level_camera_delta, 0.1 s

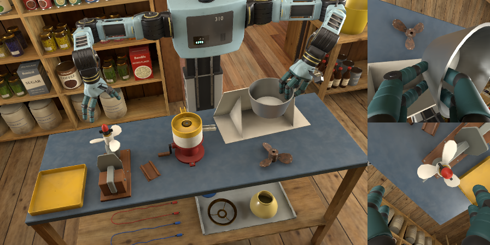R -375 693 846, 0 100 0, -53 0 -85, 112, tips 18 -76 125, 19 76 125, -19 76 125, -19 -76 125. L 334 673 841, -46 88 -14, -84 -48 -26, 0, tips 18 6 131, 19 -7 130, -19 -7 130, -19 6 131. Base. Camera 1783, -5 68 73, 100 8 0

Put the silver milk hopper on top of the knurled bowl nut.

R500500500i500501499m500501499r500500500 L434454495500511502500t501473482i500537471m500536472r500463469 B500500500
